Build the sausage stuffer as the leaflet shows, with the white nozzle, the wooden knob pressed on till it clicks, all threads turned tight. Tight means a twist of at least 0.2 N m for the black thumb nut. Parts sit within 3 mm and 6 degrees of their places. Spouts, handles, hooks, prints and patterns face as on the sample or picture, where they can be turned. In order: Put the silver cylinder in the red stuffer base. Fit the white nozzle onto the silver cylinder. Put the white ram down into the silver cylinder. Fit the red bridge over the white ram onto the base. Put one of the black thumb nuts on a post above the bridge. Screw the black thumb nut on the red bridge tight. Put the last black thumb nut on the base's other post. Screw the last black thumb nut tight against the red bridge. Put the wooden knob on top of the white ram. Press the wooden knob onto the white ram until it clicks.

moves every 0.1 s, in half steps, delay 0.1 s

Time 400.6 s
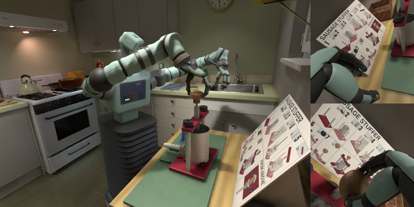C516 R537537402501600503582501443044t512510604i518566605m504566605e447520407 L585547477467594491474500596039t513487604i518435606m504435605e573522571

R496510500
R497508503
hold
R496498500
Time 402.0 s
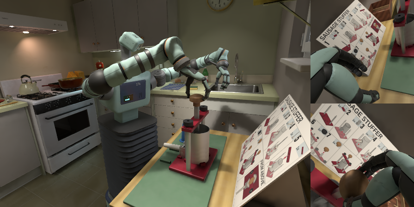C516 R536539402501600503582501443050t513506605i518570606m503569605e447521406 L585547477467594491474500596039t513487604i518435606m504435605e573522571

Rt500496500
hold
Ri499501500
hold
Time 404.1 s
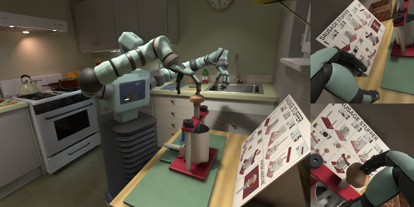C516 R530536407507600498582493443063t512501605i518577606m504576605e439519404 L586547476467594491474500596039t513487604i518435606m504435605e573523571

Ri500501500m500499501
Rm500500501
Rm500500501
R498502499 L498498499
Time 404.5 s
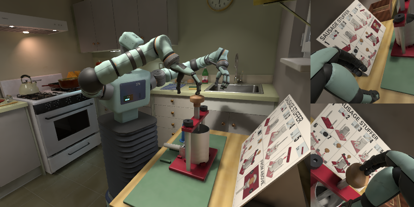C516 R529535408506600499582494443065t512501605i518578606m504578606e439519404 L585547477467594491474500596039t513487604i518435606m504435605e573522571

R498500499
R498498499i500501500
R498502499t500502500i499500500m500499500
R497506501t501510500i499495500m500497499
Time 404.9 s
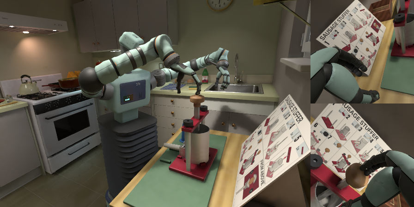C516 R529535408505600499582495443064t512501605i518578606m504577606e439519404 L585547477467594491474500596039t513487604i518435606m504435605e573522571

R497510501t501518500i499489500m500495499
R498514499t501522499i500485500m500492500
R498518499t500493500i501502500m500499501
R496522498i501504500
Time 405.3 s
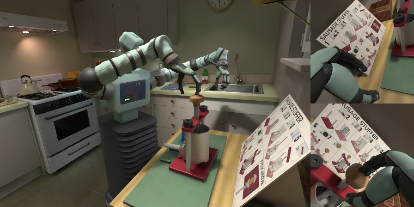C516 R529536408506600499582494443043t513518605i517573606m503576605e439519404 L585547477467594491474500596039t513487604i518435606m504435605e573522571

R496526500t499484500i501505500m500501501
R498528499i501503499
R502528496m500496502
Ri501501500
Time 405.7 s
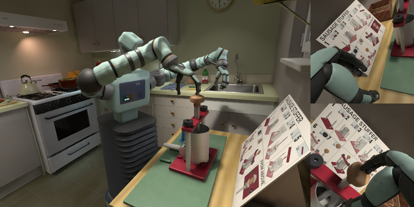C516 R529536408508600497582492443064t513502605i517578605m504581604e439520403 L585546477467594491474500596039t513487604i518435606m504435605e573522571

Rm500494503
R502528496i501500501m500493503
hold
R502530496m500492503
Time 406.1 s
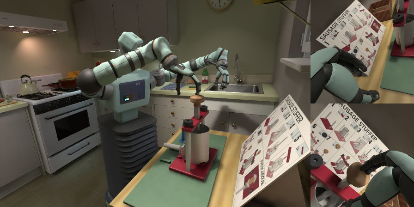C516 R529536408509600497582491443064t512502605i517577605m504580604e439520403 L585547477467594491474500596039t513487604i518435606m504435605e573523571

R502534496m500491503
R502536496
R502540496m500490503
Rm500489503
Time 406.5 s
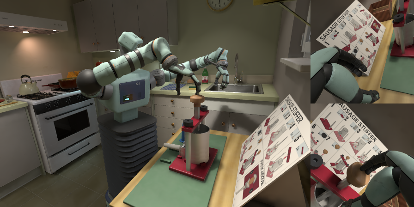C516 R529536408510599496582490443065t512502605i517578605m504581604e438521403 L585546477467594491474500596039t513487604i518435606m504435605e573523571

R502500495502500501500t500498500i501501500m499490504
L502500495
Rm500492502
Rm500496501
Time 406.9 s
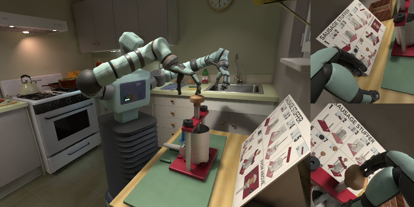C516 R530536407511599495581488443063t512500605i518578605m503573607e438520403 L586547476467594491474500596039t513487604i518435606m504435605e573523571

Ri499500500m500498500
R496502500t500502500i499498500m500500499
R496490498m500500498
R499482508501492503500t500504500i500495500m500495498
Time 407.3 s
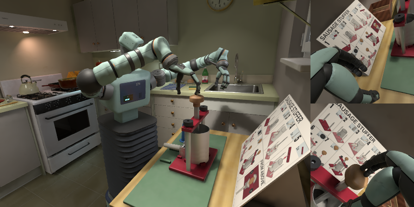C516 R529535408510599496582490443062t512501605i517577605m503574606e438519403 L585547477467594491474500596039t513487604i518435606m504435605e573522571

R500482524498478504500t500509500i500490500m500495499
R498496539498464505500t500511500i500489500m500495500
R495520546495454506500t500510500i500496500m500495500
R492540542493448506500t500503500i500496500m500495500
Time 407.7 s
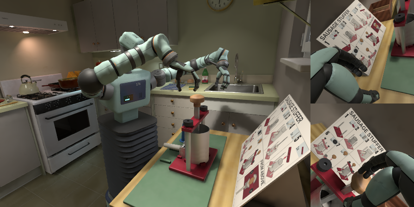C516 R529535415507600495593492465044t513511605i517567605m503569605e439521403 L585547477467594491474500596039t513487604i518435606m504435605e573522572

R487550534493446506500t500503500
R481556527494446504500t500503500i500495500m500499500
R476560520494446504500t500501500i500498500m500499500
R473564512492446503500t500505499i500496499m500497499
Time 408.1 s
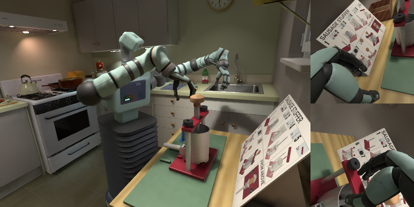C516 R526548421506599492600494507038t513514605i517564606m503565605e436533400 L586547477467594491474500596039t513487604i518435606m504435605e573522571

R468570508493446501500t500500499i500501500m500499500
R466574502491446500500e475578497
R462578496491446500500t500498500e473578501
R461580494492446499500
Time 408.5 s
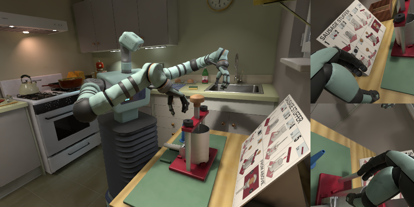C516 R519564421510599488588497547037t513515604i517564605m503564605e430549399 L585547477467594491474500596039t513487604i518435606m504435605e573522572

R461582494490446498500
R461578494490448498500
R463572494493452497500
R471564496495460498500
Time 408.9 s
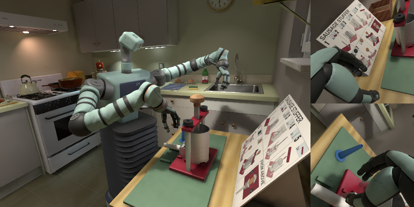C516 R512580420516598487567498574038t512514604i517565605m503564605e424560400 L585547477467594491474500596039t513487604i518435606m504435605e573522571

R479554497496474498500
R487544499496488498500
R494542499498496499500
R497536501
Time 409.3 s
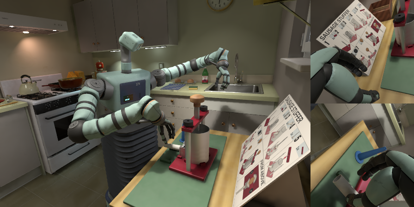C516 R509593419520597488553500585038t512514604i517565605m503564605e420570403 L585547477467594491474500596039t513487604i518435606m504435605e573522571

R497528503
R497518501
R497506501
hold
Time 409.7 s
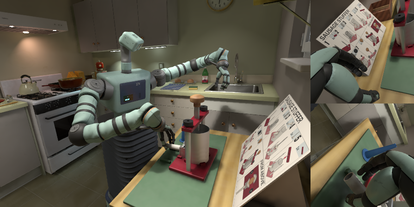C516 R509598419520597488553499585038t512514604i517565605m503564605e420572404 L585547477467594491474500596039t513487604i518435606m504435605e573522571

hold
Rt500503500i500497500m500497500
Rt500505500i500495500m500495500
Ri500495500m500495500
Rt500504500i500494500m500495500
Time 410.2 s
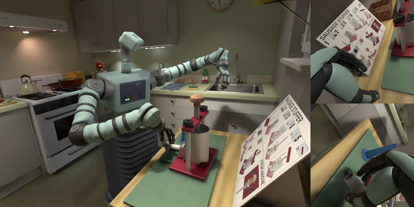C516 R509598419520597488553500585030t513518604i517561606m503560605e420572404 L585547477467594491474500596039t513487604i518435606m504435605e573522571

Rt500504500i500494500m500495500
Ri500494500m500495500
Rt500503500i500494500m500495500
Rt500503500i500494500m500495500
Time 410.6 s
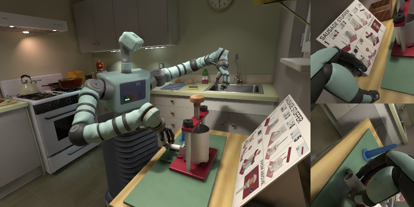C516 R509598419520597488553500585020t513521604i517554606m503555605e420572404 L585547477467594491474500596039t513487604i518435606m504435605e573522571

Rt500504500i500494500m500495500
Rt500499500i500499500m500494500
Rt500504499i500496498m500499499
Rt501510497i500493497m500498498
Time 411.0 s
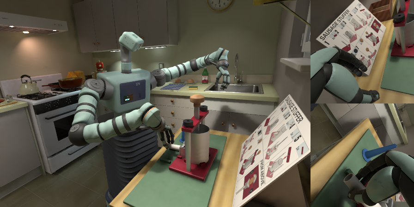C516 R509598420520597488553500585018t512520605i518551606m503551606e420572404 L585547477467594491474500596039t513487604i518435606m504435605e573522571

Rt502516496i500491497m500498498
Rm500497498
Rm500496498
Ri499491497
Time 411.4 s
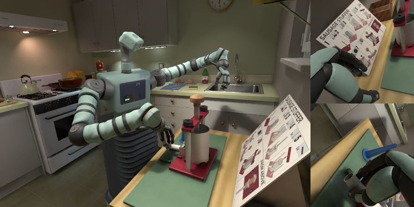C516 R509598419520597488553500585016t513523604i518551606m503552605e420572404 L585547477467594491474500596039t513487604i518435606m504435605e573522571

Ri499490497
hold
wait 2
R495498502
hold
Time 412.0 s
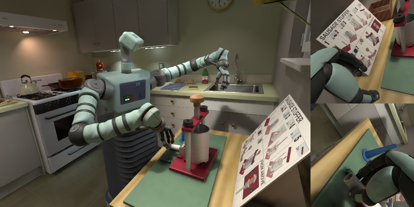C516 R509598419520597488553500585016t513523604i518550606m503551605e419572404 L585547477467594491474500596039t513487604i518435606m504435605e573522571

R495498502
hold
hold
Rt501510497i499493497m501497499
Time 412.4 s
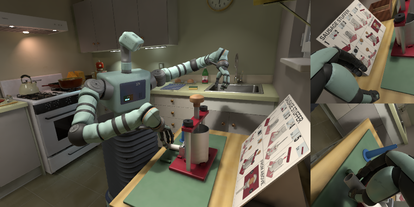C516 R508598420520597488553500585016t513523604i518550606m503552605e419572404 L585547477467594491474500596039t513487604i518435606m504435605e573522571

Rt500503499i500498499m500499500
Rt500499500i500501500m500501500
Rt500499500i500501500
Rt500499500i500502500m500502500
Rt500498500i500503500m500503500
Rt500494500i500507500m500507500
Rt500492500i500511500m500509500
